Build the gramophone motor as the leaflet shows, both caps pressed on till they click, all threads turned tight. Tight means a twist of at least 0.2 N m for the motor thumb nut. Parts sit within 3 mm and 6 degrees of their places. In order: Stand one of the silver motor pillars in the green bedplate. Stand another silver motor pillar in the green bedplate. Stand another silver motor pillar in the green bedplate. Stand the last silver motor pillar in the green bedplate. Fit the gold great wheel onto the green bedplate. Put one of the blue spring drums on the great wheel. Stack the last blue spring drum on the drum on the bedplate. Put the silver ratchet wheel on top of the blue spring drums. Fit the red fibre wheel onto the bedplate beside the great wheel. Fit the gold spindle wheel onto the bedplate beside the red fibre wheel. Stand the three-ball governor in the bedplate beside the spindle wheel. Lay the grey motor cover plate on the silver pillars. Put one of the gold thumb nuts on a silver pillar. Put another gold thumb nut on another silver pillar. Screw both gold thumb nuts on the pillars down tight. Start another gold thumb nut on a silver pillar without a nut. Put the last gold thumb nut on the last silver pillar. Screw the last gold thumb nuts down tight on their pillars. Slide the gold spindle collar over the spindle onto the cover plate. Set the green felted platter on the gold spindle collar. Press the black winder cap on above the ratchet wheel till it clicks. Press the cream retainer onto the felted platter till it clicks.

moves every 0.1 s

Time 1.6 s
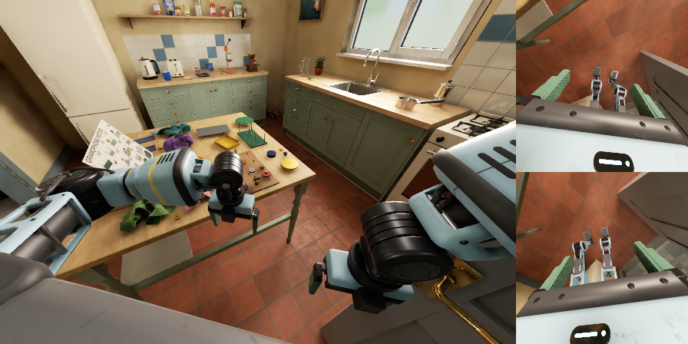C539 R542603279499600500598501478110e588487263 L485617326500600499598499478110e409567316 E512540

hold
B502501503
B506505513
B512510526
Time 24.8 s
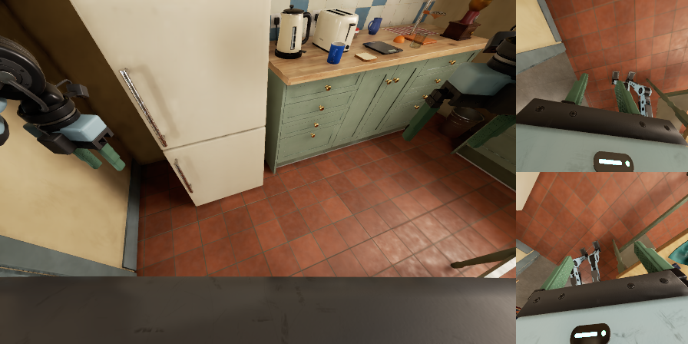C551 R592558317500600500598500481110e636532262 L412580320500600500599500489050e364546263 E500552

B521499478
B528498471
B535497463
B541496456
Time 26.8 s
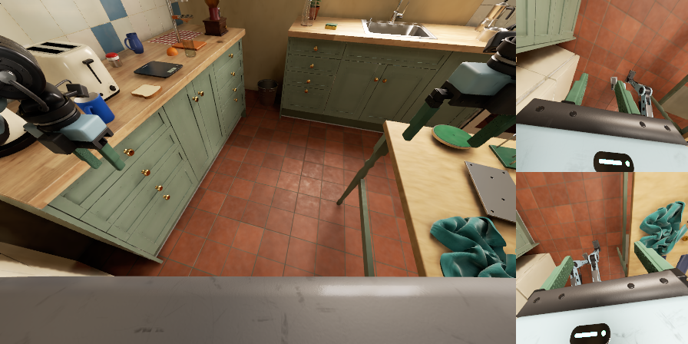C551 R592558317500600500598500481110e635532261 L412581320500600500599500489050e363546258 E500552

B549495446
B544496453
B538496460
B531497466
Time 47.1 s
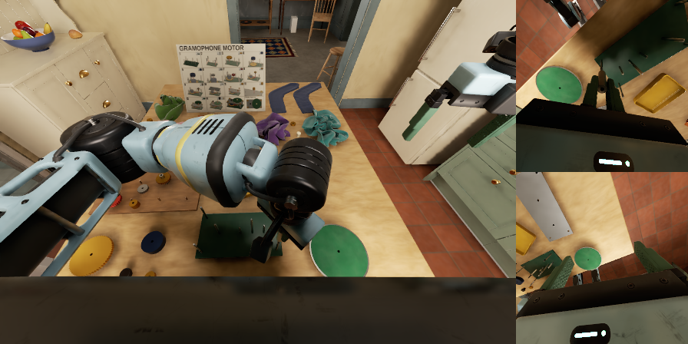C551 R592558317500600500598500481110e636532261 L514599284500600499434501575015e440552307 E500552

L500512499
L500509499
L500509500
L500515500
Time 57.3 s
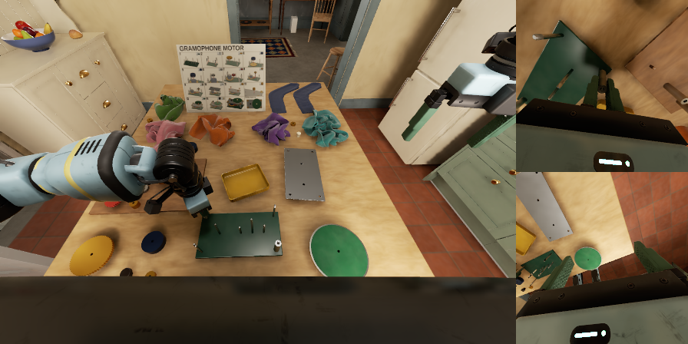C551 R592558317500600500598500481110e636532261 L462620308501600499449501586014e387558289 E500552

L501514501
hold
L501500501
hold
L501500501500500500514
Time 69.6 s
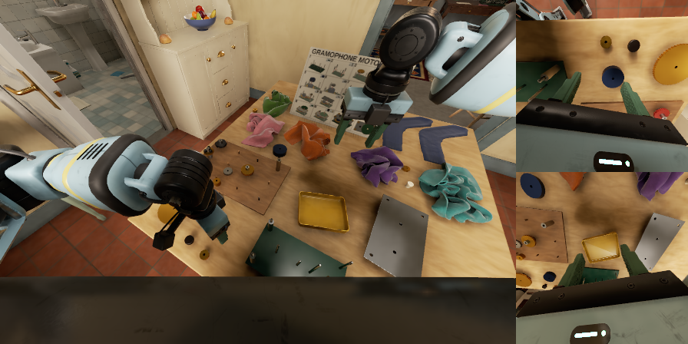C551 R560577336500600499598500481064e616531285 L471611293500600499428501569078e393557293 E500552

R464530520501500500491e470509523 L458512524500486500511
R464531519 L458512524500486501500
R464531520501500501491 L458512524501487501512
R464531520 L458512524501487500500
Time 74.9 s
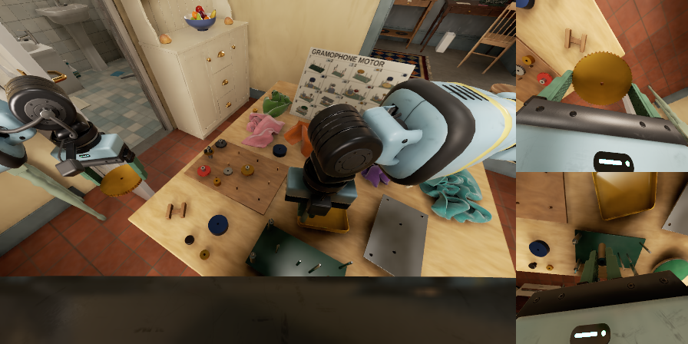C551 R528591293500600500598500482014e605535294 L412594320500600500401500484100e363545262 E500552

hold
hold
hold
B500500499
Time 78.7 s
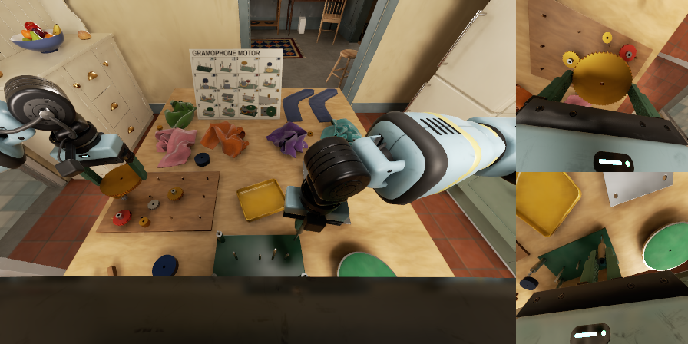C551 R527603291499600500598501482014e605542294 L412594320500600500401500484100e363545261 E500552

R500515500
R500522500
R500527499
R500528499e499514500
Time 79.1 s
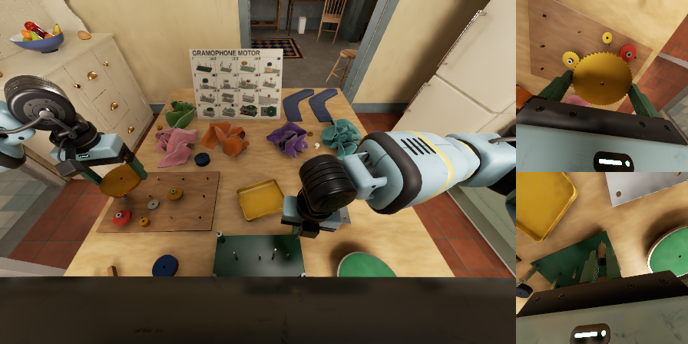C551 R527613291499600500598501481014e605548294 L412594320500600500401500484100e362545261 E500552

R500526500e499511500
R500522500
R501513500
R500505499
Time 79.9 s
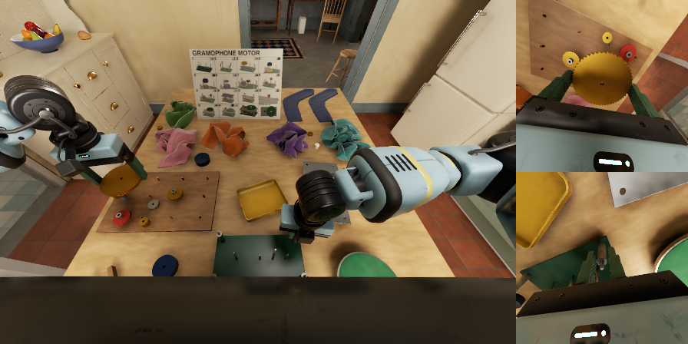C551 R527621291499600500598501481028e604552294 L412594320500600500401500484100e363545261 E500552

R500500500
hold
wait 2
R500486500 L503487498
R501472500 L508478495500501500500
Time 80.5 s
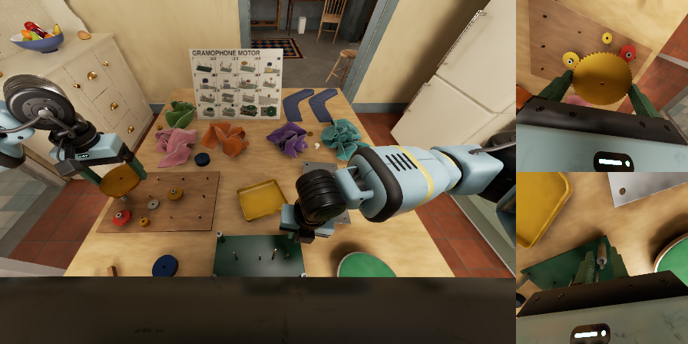C551 R527618291499600500598501481028e604551294 L412593320500600500401500484100e363545261 E500552

R505460502 L522482488500504500500
R513456505 L536495480500507500500
R527466511 L543504477500509500500
R540481517e539485473 L545509477500509500500
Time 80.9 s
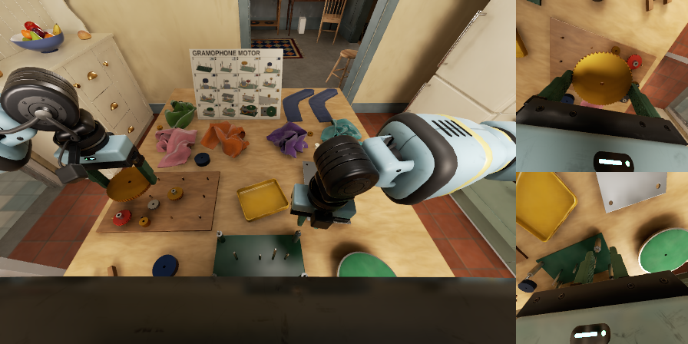C551 R534602294499600500598501482028e611542290 L426590312500600500400500493100e365544266 E500552

R547490520 L545511477500509500500
R549493521 L544511476500509500500
R549495521500499499500 L544511476499509500500e519505527
R549495522 L544511476500509500500e524505530
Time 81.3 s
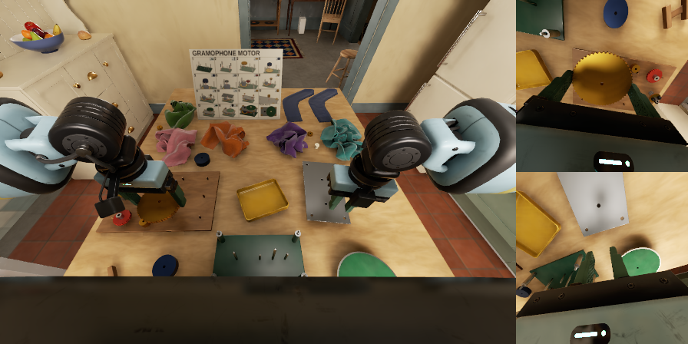C551 R552599301499600500598501482028e627540275 L443595303500600500400500505100e372547277 E500552

R549495522 L544510477500508500500e528507531
R549495521 L544511476500508500500e533510532
R548494521 L544511477500509500500e539510532
R547495521500500499500 L544511477500509500500e542510531
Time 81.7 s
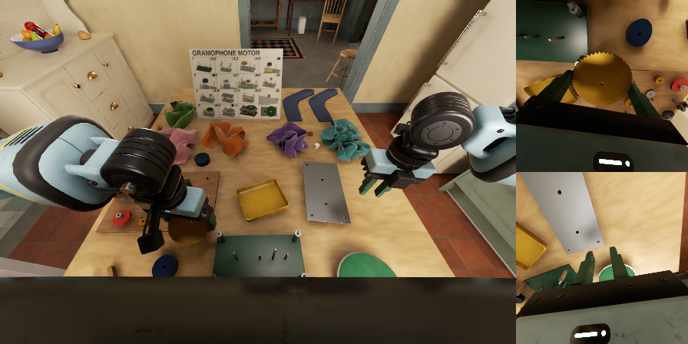C551 R576596311499600500598501482028e636539262 L464600291499600500402499520100e387551290 E500552

R543494519 L544510476500509499500e546512527
R535496515 L543511476500508499500e548512524
R521498508 L539510479500508500500e546510520
L532507483500507500500e540508514
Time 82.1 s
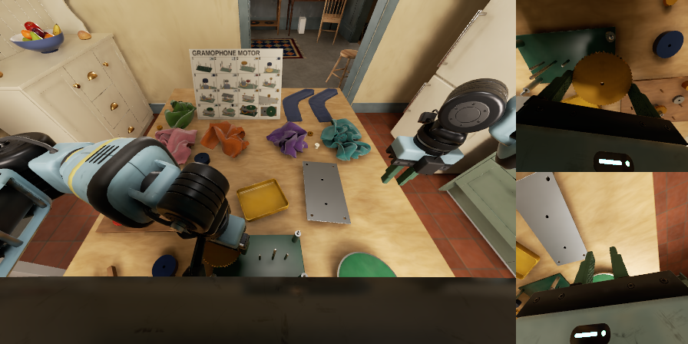C551 R591594318499600500598501483028e639539257 L482606281500600501405500532100e408556301 E500552

R500500500 L519503489e523504507
Le507501502
hold
hold
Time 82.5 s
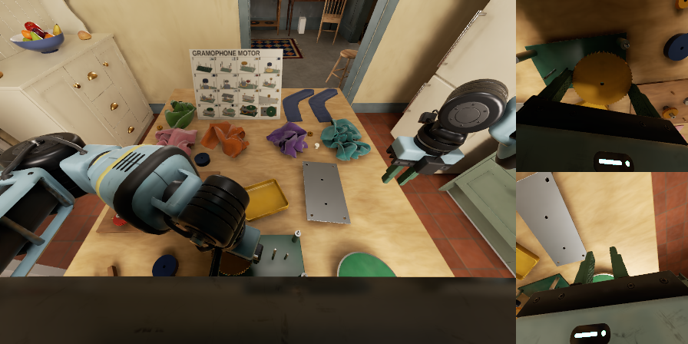C551 R591594318500600500598500483028e639539257 L487607278500600500406500535100e414558302 E500552

L499506500499500500500
L498513500498500500500
L498513500498500500500
L499509501
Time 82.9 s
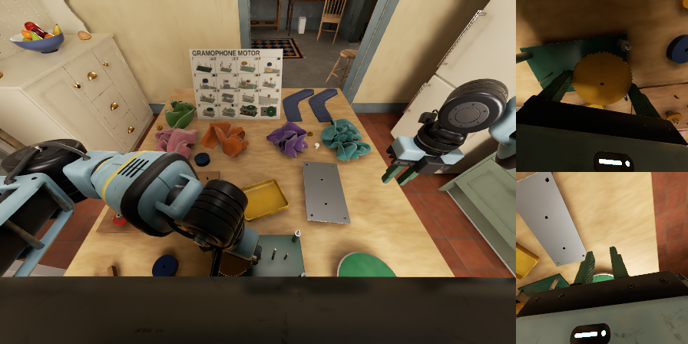C551 R591594318500600500598500483028e639539257 L487612278500600498406501535100e413561301 E500552

L500511501
L500516500
L500523500
L500528500
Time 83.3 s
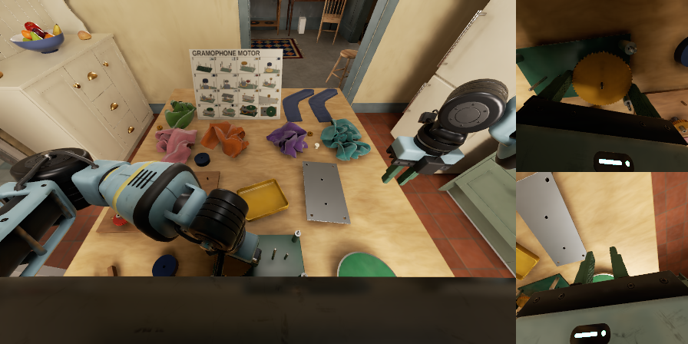C551 R591594318500600500598500483028e639539257 L487619278500600498406501535100e412566300 E500552

L499528500
L499524500e499510496
L500514501
hold
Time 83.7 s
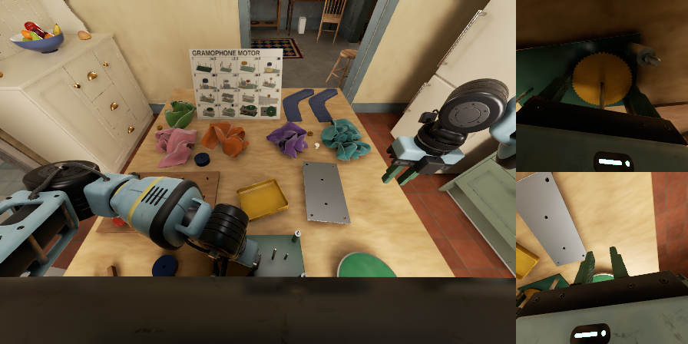C551 R591594318500600500598500483028e639539257 L487630278500600498406501535100e412571298 E500552

hold
hold
L499500500500500500510
hold
hold
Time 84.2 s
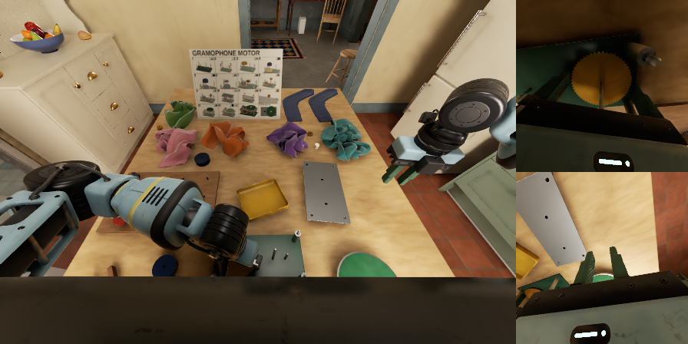C551 R591594318500600500598500483028e639539257 L486630278500600498406501535110e412571298 E500552

hold
hold
hold
L501485500
L501469500
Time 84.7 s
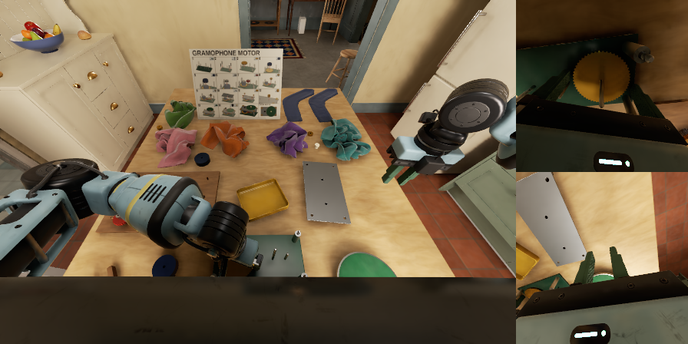C551 R591594318500600500598500483028e639539257 L487626278500600498406501535110e412570298 E500552

L500456500
L498451503500501500497
L493458516500502500500
L486473530500503501496e480475498
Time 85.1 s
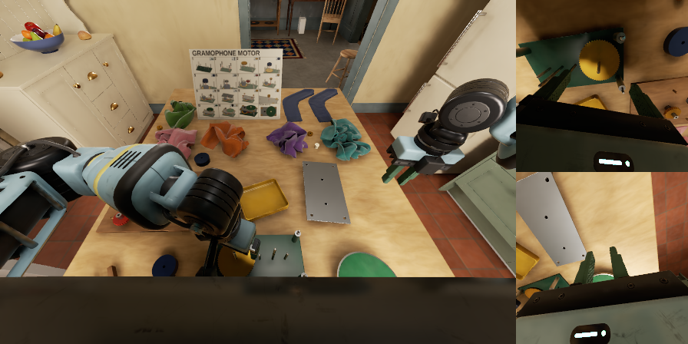C551 R591594318500600500598500483028e639539257 L484607283500600499407501537103e410559301 E500552

L480490542500504501500e474483493
L478503548500505500496
L477510549500505500500
L478510550500505500496
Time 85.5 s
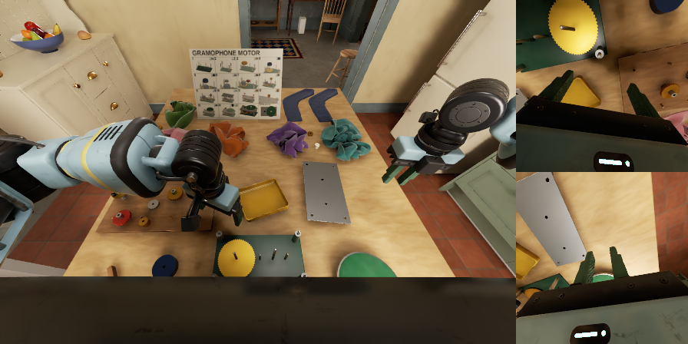C551 R591594318500600500598500483028e639539257 L475609303500600498410501544095e400555297 E500552

L478510549500506500500
L477510549501506500495
L477510549501505500500
L477510549501505500496
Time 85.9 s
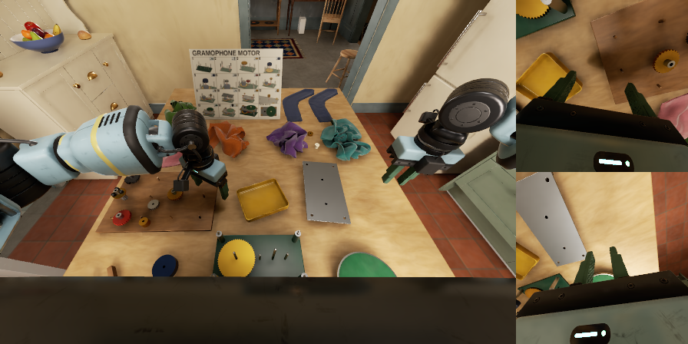C551 R591594318500600500598500483028e639539257 L466613325500600499414501551086e395555295 E500552

L478510549501505500500e502497502
L478510549501505500496
L479510549501506500500
L478510549501506500496
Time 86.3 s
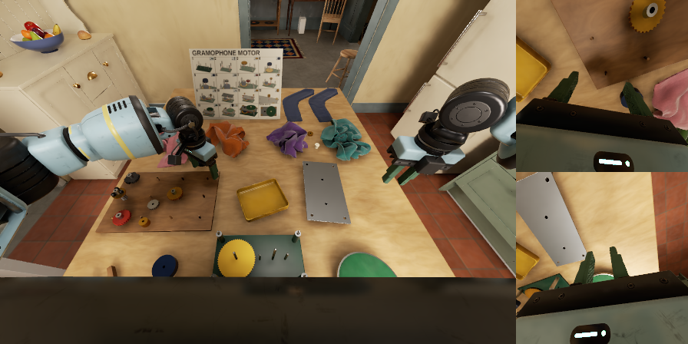C551 R591594318500600500598500483028e639539257 L456618347500600499419501558078e398555296 E500552

L479510549501505500500
L479509549501505500497
L481509545501505500500
L484508538501504500500
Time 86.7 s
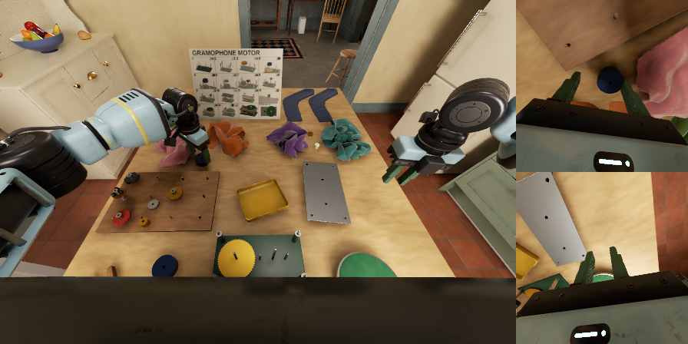C551 R591594318500600500598500483028e639539257 L447622367500600499423501564075e407556300 E500552

L491505522501503500500
L498501508
hold
hold
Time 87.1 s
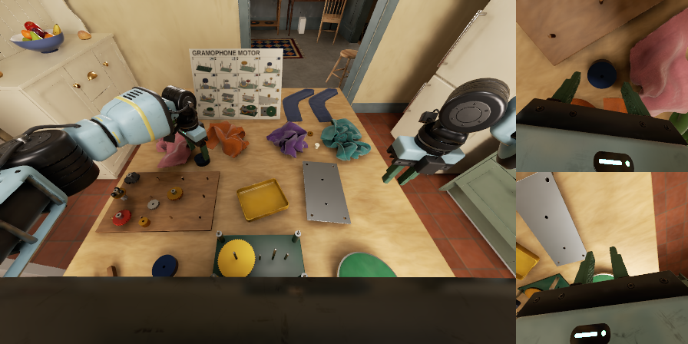C551 R591594318500600500598500483028e639539257 L446623371500600500424500565075e412556302 E500552

hold
hold
L501507501
L501514502
L501517501
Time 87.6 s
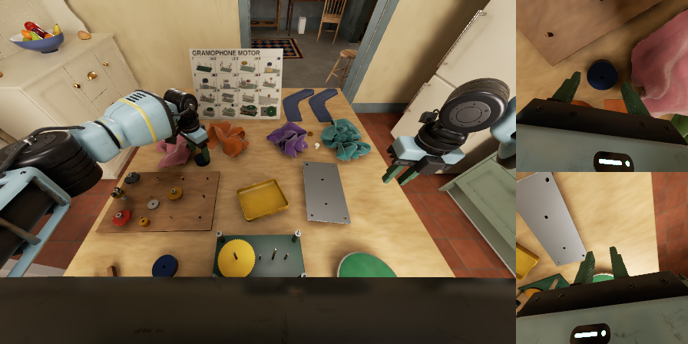C551 R591594318500600500598500483028e639539257 L446626371500600500424500565075e413558302 E500552

L500516501
L500515500
L500514500
L500508500
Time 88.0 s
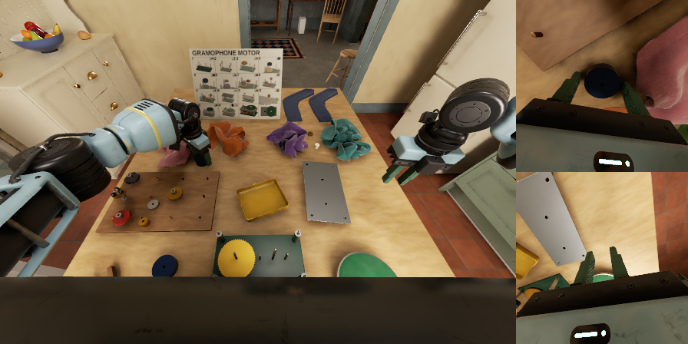C551 R591594318500600500598500483028e639539257 L446632371500600500424500565075e416561302 E500552

hold
hold
L500500500500500500494
hold
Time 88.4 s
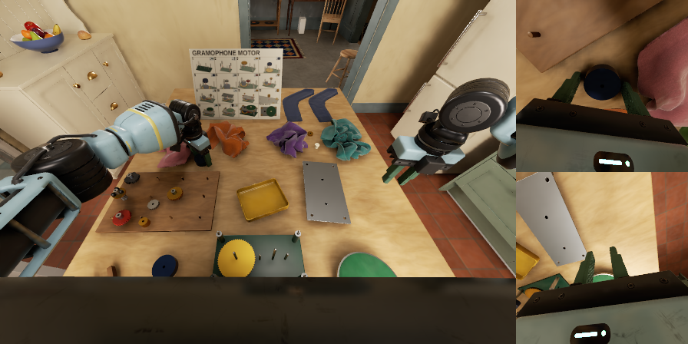C551 R591594318500600500598500483028e639539257 L446633371500600500424500565069e416561302 E500552

L500500500500500500494
hold
L500500500500500500494
hold
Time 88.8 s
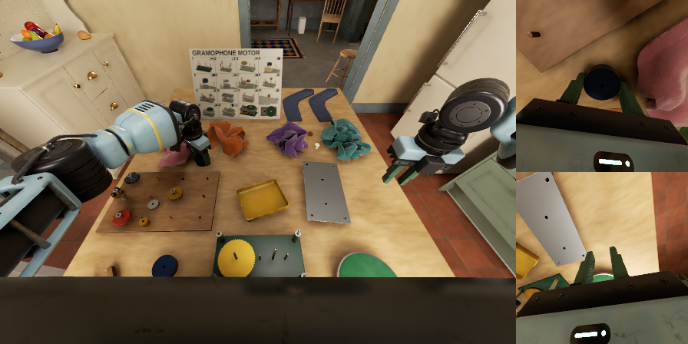C551 R591594318500600500598500483028e639539257 L446633371500600500424500565059e416561302 E500552

L500500500500500500494
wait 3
L500488500
L501475498
R500499500 L503465489500503500500
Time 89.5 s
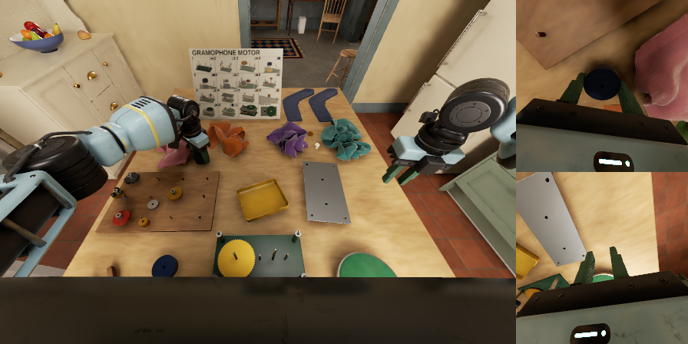C551 R591594318500600500598500483028e639539256 L446628371500600500424500565059e414559302 E500552

L507464476499507500500
L510470465500511500500
L512480456500514500500
L513487452499515500500
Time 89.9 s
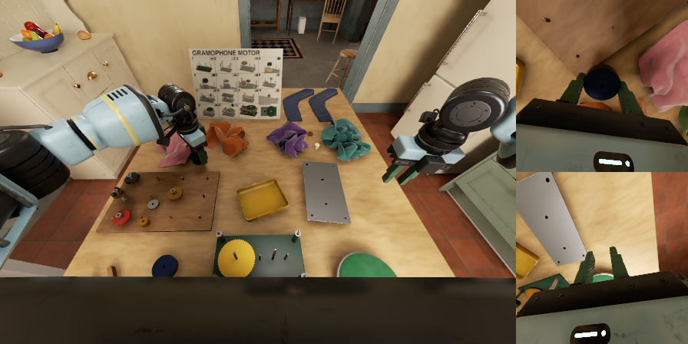C551 R591594318500600500598500483028e639539257 L450615357500600501435499576059e400554298 E500552

L514487452499515500500
L514487452499515500500e482492490
L514487452499515500500
L514487451499515500500
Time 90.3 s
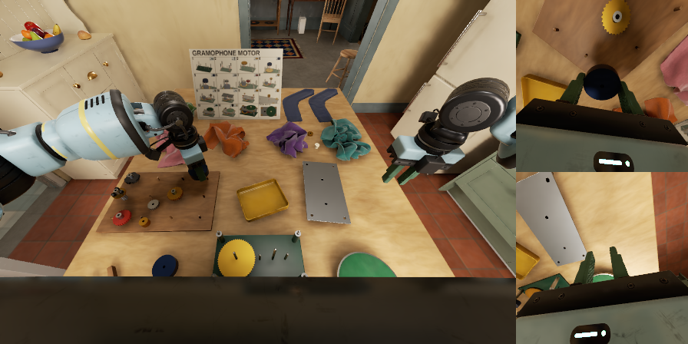C551 R591594318500600500598500483028e639539257 L456610336500600500454500589059e391551293 E500552

L514487451500515500500
L515487452500515500500
L514488453499514500500
L513489458499513500500
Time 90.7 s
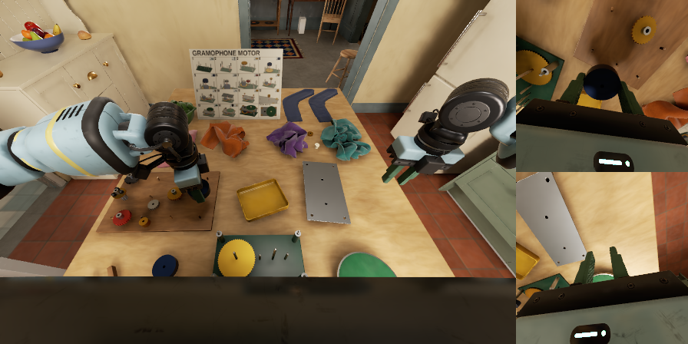C551 R591594318500600500598500483028e639539257 L461604315500600501474500597059e388550291 E500552

L510490465499511500500e501494501
L506494479499506500500e501495501
Le501498501
hold
